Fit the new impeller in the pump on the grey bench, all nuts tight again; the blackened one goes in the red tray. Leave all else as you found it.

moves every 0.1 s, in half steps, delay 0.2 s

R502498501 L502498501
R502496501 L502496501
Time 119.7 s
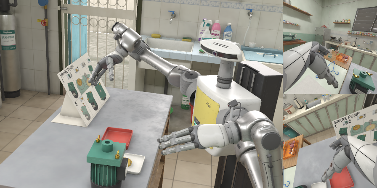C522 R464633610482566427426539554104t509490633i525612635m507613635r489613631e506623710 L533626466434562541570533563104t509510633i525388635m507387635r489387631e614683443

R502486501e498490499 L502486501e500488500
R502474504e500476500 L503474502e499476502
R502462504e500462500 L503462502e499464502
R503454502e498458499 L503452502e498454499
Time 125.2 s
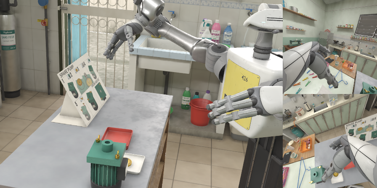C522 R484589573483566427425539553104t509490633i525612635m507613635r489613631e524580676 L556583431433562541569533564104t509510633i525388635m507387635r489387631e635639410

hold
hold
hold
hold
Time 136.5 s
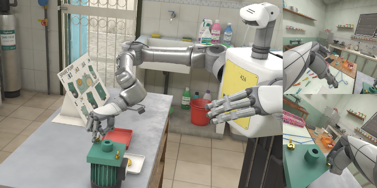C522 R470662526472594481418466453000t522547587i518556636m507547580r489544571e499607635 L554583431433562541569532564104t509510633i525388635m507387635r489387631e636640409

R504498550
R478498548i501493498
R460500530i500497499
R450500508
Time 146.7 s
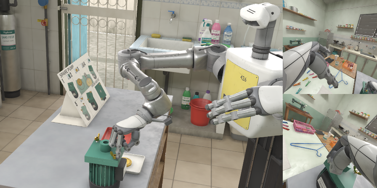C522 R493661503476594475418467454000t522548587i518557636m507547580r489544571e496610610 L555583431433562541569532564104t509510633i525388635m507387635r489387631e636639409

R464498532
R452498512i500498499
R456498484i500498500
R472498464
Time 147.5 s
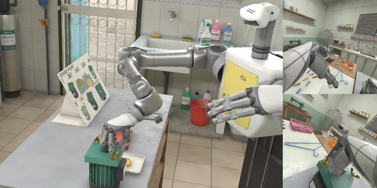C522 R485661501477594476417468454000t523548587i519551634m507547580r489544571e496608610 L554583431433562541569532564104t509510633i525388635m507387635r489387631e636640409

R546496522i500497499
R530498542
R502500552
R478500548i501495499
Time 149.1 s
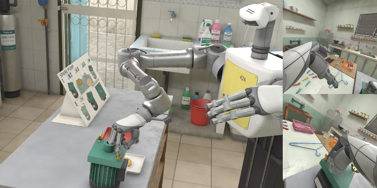C522 R492661503476594476417467454000t522548587i518556636m507547580r489544571e496608609 L554583431433562541569532564104t509510633i525388635m507387635r489387631e636640409

R476502526i502489496
R472504518
R478504516i501492497
hold
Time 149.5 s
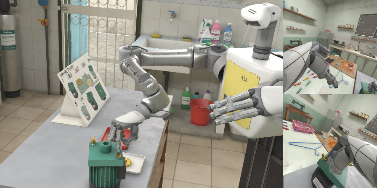C522 R490660507477594475418467453000t522548587i520546632m507547580r489544571e496607616 L556583430433562541569532565104t509510633i525388635m507387635r489387631e636639409

Ri500497499
Ri499501500
Ri499504501
Ri499503501
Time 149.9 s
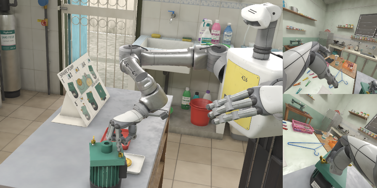C522 R488660508476594476417467454000t522546587i520545632m507547580r489544571e496607617 L555583431433562541569533564104t509510633i525388635m507387635r489387631e636639409

R504498500i499506502
R498496494
R488496492i500502501
R484498488i500502501
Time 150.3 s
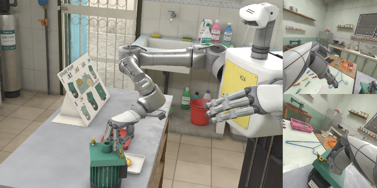C522 R487661509476594475417467454000t522547587i519549634m507547580r489544571e496607617 L555583432433562541569532564104t509510633i525388635m507387635r489387631e636640409

R486500482
R496498470i499502501
R510498462
R530498468
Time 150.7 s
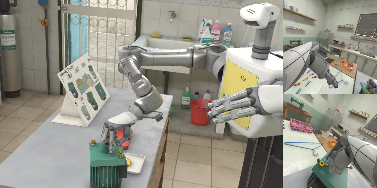C522 R484661504477594476417468454000t522548587i519551634m507547580r489544571e496607613 L554583432433562540569532564104t509510633i525388635m507387635r489387631e636639409

R544498486
R546496512
R536498534
R514498548e500506538
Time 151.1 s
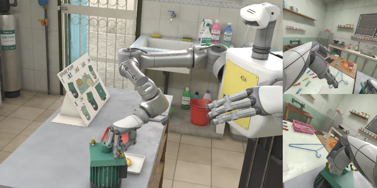C522 R491660500476594475418467454000t522548587i518552635m507547580r489544571e496608607 L555583431433562541569532564104t509510633i525388635m507387635r489387631e636639409

R494500548
R472498538i500498499
R456498518i500497499
R452502498
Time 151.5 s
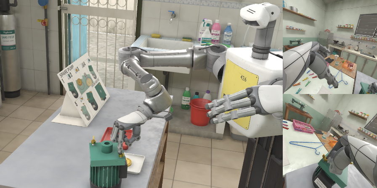C522 R491660508476594475418467454000t522548587i518554635m507547580r489544571e496608616 L555583431433562541569533564104t509510633i525388635m507387635r489387631e636639409

R466500474
R490498458i500499500
R512496454i500501500
R534496468
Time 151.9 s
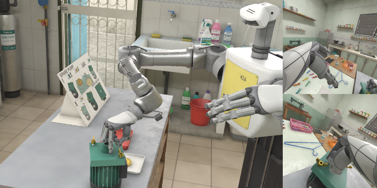C522 R484661504477594476417468454000t522548587i519551634m507547580r489544571e496608613 L554583432433562540569532564104t509510633i525388635m507387635r489387631e636639409

R546496490
R546496516i500502501
R536498534
R512500546
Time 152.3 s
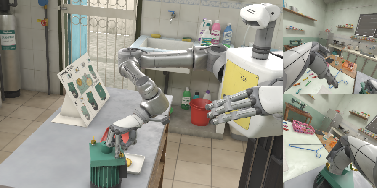C522 R492660501476594475418467454000t522547587i519550634m507547580r489544571e496608608 L555583431433562541569532564104t509510633i525388635m507387635r489387631e636639409

R492500548
R470498538i500497499
R456498518
R450502498
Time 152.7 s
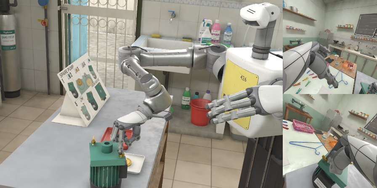C522 R491660508477594474418467454000t522548587i520549634m507547580r489544571e496607616 L555583431433562541569533564104t509510633i525388635m507387635r489387631e636639409

R454504482
R478506466
R510498456
R538494466
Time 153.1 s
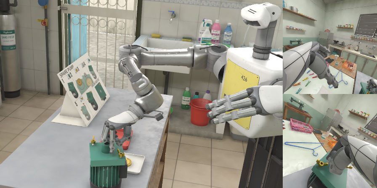C522 R483661505477594476417468454000t522548587i519550634m507547580r489544571e496607613 L554583432433563540569532564104t509510633i525388635m507387635r489387631e635639409

R550494486
R544496514
R530498534
R512500538
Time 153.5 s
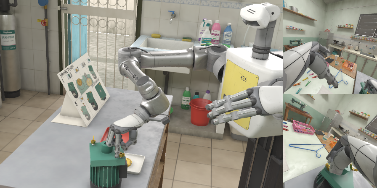C522 R492660500476594475418467454000t522548587i519550634m507547580r489544571e496607608 L555583431433562541569532564104t509510633i525388635m507387635r489387631e636639409

R502498528e500506524
R502494514
R506486500
R504472496500508496500
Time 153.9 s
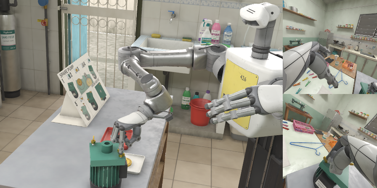C522 R493660506476594475417467454000t522548587i519551634m507547580r489544571e496608612 L555583432433562541569532564104t509510633i525388635m507387635r489387631e636639409

R502462498500518492500
R500466500500536484500
R498474502500554478500
R496482502500564476500e506484424
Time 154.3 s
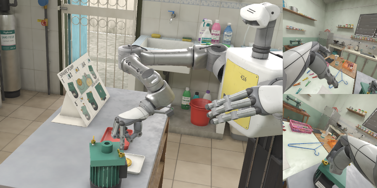C522 R493654505479595478410472466000t522548587i519551634m507547580r489544571e496605607 L555583431433562541569532564104t509510633i525388635m507387635r489387631e636639409

R496484500502566476500e508454418
R496484500506566478500e514432418
R496482502506568480500e520424418
R496484504508568482500e524430424
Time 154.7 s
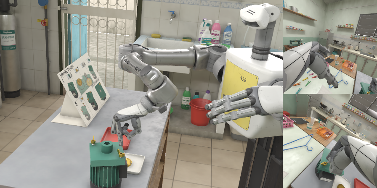C522 R493651505488598487401489511000t522548587i519551634m507547580r489544571e498596592 L555583431433562540569532564104t509510633i525388635m507387635r489387631e636639409

R494482504508564484500e526440432
R496486502506540490500e520462452
R500494502504516496500
hold
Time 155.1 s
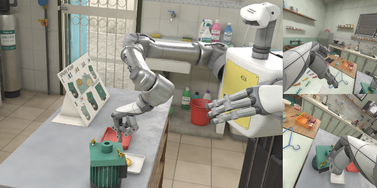C522 R492648506495600495413498550000t522548587i519551634m507547580r489544571e502584580 L555583431433562540569532564104t509510633i525388635m507387635r489387631e636639409

hold
hold
hold
R498492502504526494500e514480472
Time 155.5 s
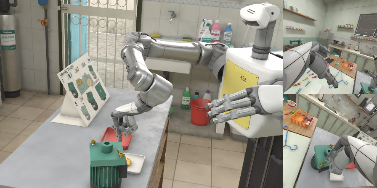C522 R492648506496600496414498551000t522548587i519551634m507547580r489544571e502584579 L555583432433562540569533564104t509510633i525388635m507387635r489387631e636639409

R494484504508550490500e526466450
R496484502506540492500e522474458
hold
hold
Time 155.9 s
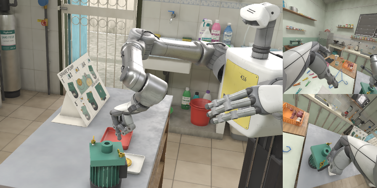C522 R491646506500600500428500570000t522548587i519551634m507547580r489544571e506579572 L555583431433562541569532564104t509510633i525388635m507387635r489387631e636639409

hold
hold
Ri500501501
Rt499501508i498510503
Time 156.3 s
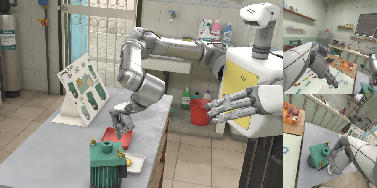C522 R491646506500600500429500570000t522548587i519551634m507547580r489544571e506579572 L555583432433562540569533564104t509510633i525388635m507387635r489387631e636639409

Rt496493530i497529505
Rt491469544i498547502
Rt489450535i500547497
Rt491457515i500532495
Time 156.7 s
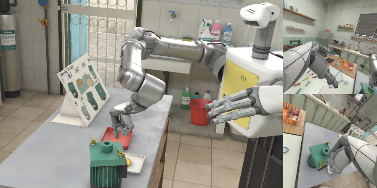C522 R491646506500600500429500570009t518539619i516581639m507547580r489544571e506579572 L555583431433562541569532564104t509510633i525388635m507387635r489387631e636639409

Rt495473501
Rt498487498
hold
Rt500502500i500498501
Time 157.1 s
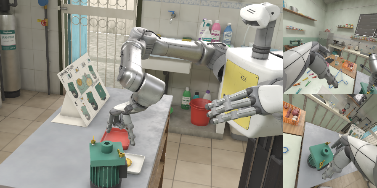C522 R491646506500600500429500570070t509494634i516612634m507547580r489544571e506579572 L555583431433562541569532564104t509510633i525388635m507387635r489387631e636639409

Rt501507500i500495501
Rt501509500i500492501
Rt501509500i500491500
Rt501510500i500490500
Rt502510500i500490500
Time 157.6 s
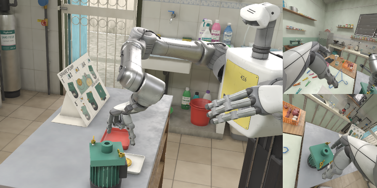C522 R491646506500600500429500570061t510499634i516605635m507547580r489544571e506579572 L555583431433562541569532564104t509510633i525388635m507387635r489387631e636639409

Rt502511500i500490500
Rt502511500i500490500
Rt502511500i500490500
Rt501509500i500490500
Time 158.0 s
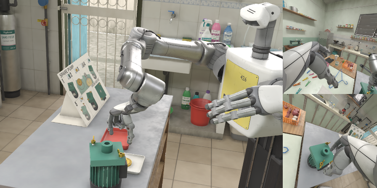C522 R491646506500600500429500570041t512512634i516591635m507547580r489544571e506579572 L555583431433562541569532564104t509510633i525388635m507387635r489387631e636639409

Rt501508500i500489500
Rt501506500i500489500
Rt501507500i500493500
Rt501507501i500495500
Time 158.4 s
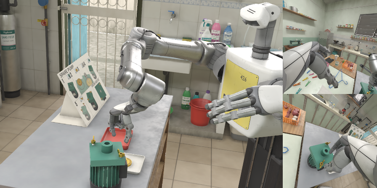C522 R491646506500600500429500570023t514524634i516578635m507547580r489544571e506579572 L555583431433562541569532564104t509510633i525388635m507387635r489387631e636639409

Rt500502500i500496500
Rt500503500
Rt500509498i501490498m500500499r500500499
Rt500501500i500499500m500500501r500499500
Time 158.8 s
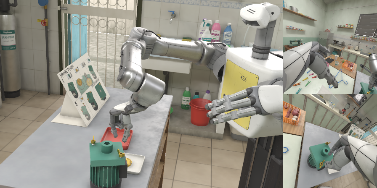C522 R491646506500600500429500570013t515530634i516571636m507547580r489544571e506579572 L555583431433562541569532564104t509510633i525388635m507387635r489387631e636639409

Rt500499500m500500501
hold
hold
hold
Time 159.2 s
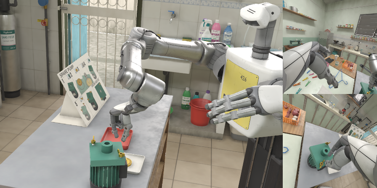C522 R491646506500600500429500570010t516532634i517569636m507547581r489543571e506579572 L555583431433562541569532564104t509510633i525388635m507387635r489387631e636639409

hold
R500498504
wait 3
R508500506496476506500t499496500i499504500e502468514
R512504510492452510500i499505500e504436532
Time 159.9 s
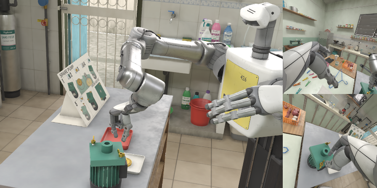C522 R491646506500600500429500570010t516532634i517569636m507547581r489543571e506579572 L555583431433562541569532564104t509510633i525388635m507387635r489387631e636639409

R514502514490442512500i500504500e500440544
R514500512490440514500
R512500510492440516500
R510502508494442516500
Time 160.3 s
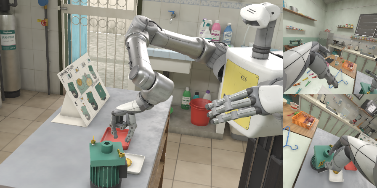C522 R493647507493599493408496538016t515528634i517573636m507547581r489543571e506568581 L555583431433562541569533564104t509510633i525388635m507387635r489387631e636639409

R510504508496442516500
R512504508496442518500
R512502510496442520500
R512502510498442522500
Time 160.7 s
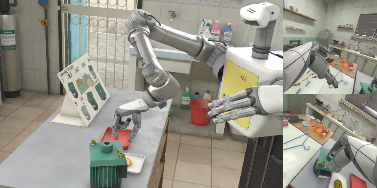C522 R494648508485598485401484496016t515528634i517573636m507547581r489543571e504564592 L555583431433562541569532564104t509510633i525388635m507387635r489387631e636639409

R512504510500444524500
R514504510500448522500
R510502508500468514500
R504500506498488504500
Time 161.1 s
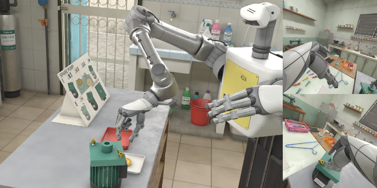C522 R497649509477595477415469457016t515528634i517574636m507547581r489543571e503563601 L555583431433562541569532564104t509510633i525388635m507387635r489387631e636639409

hold
hold
Ri500501500
R500498502500500500500t501506501i499512501m500500503r500500501
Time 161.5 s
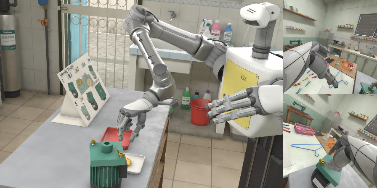C522 R497649509477594475418467453016t515528634i517574636m507547581r489543571e503563603 L555583431433562541569532564104t509510633i525388635m507387635r489387631e636639409

Rt505530497i500537496m498512535r500499516
Rt510555484i507564482m495559555r497527551
Rt513562471i508559474m495607527r493583550
Rt510545472i510536477m500600489r493605516
Rt505521484i507516486m503555474r495581479
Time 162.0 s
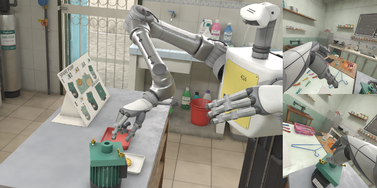C522 R497649509477594475418467453021t522570626i520628626m503585634r487555613e503563603 L555583431433562541569532564104t509510633i525388635m507387635r489387631e636639409

Rt501506495i504506495m503511492r499525486
Rt500499500i498491509m501490508r500504496
Rt498489499i490458528m499452522r501474515
Rt496471493i490424529m500406502r504428513
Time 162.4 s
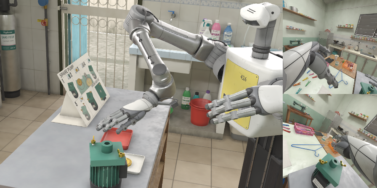C522 R497649509477594475418467453040t529601605i528653607m505661615r481650612e503563603 L555583431433562541569532564104t509510633i525388635m507387635r489387631e636639409

Rt494455485i495417513m502405461r507402476
Rt495460483i500447501m503443450r506428448
R502498504t498481485m502484469r503472454
Rt499493494i500493499
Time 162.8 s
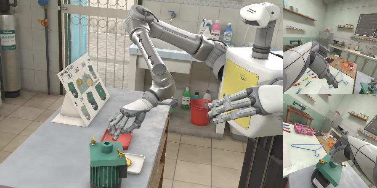C522 R497649509477594475418467453000t524562599i517571639m506553602r487555608e503563603 L555583431433562541569532564104t509510633i525388635m507387635r489387631e636639409

Rt500496498i500495499m500499494r501499493
R502504502i501494498m500500495r500501495
R502526504
R502548504
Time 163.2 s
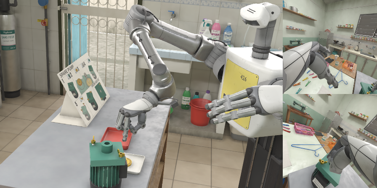C522 R497649510477594475418467453000t523549587i518555635m507547583r489543574e503563603 L555583431433562541569532564104t509510633i525388635m507387635r489387631e636639409

R502554504i500499500
R502544504i499500500
R494524510
R486506514
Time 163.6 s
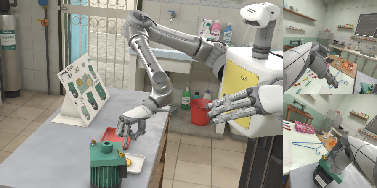C522 R497658510477594475418468453000t523548587i519552635m507547581r489544571e500571601 L555583431433562541569532564104t509510633i525388635m507387635r489387631e636639409

R480498514i500502501
R478498508i500502501
R478500498
R480500490
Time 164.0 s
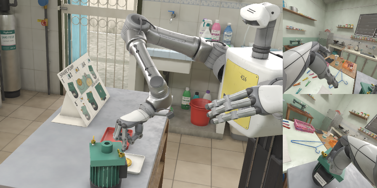C522 R494660512477594475418467453000t522547587i519551634m507547581r489544571e500572604 L555583432433562541569533564104t509510633i525388635m507387635r489387631e636639409

R484498484
R488498480i499503501
R496498478i499504501e504498474
R502498480e504498474
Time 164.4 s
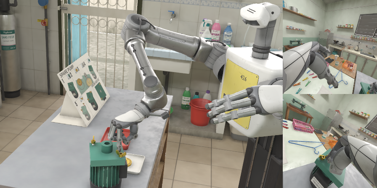C522 R490661510477594475418467453000t522548587i519549634m507547581r489544571e500572603 L555583431433562541569533564104t509510633i525388635m507387635r489387631e636639409

R504492490i499504501
R500484502500502500500
R500470506500508498500i499505502
R502460506498518492500
